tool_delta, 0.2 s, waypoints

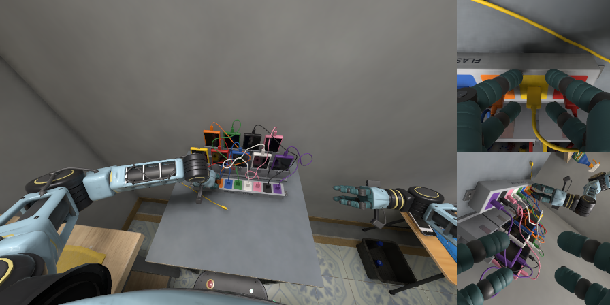R 353 475 237, -95 21 21, -29 -78 -55, 37, tips 19 -27 111, 19 27 111, -19 27 111, -19 -27 111. L -87 564 334, 4 94 34, -99 0 12, 20, tips 19 18 131, 19 -18 131, -19 -21 131, -19 21 131. Base. Camera 623, 0 75 67, 100 0 0

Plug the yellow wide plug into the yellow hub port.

R501501499500500500499t500500500i500501500m500500500r500500500 L501500496500500500501t500500500i500500500m500502500r500500500 B500500500
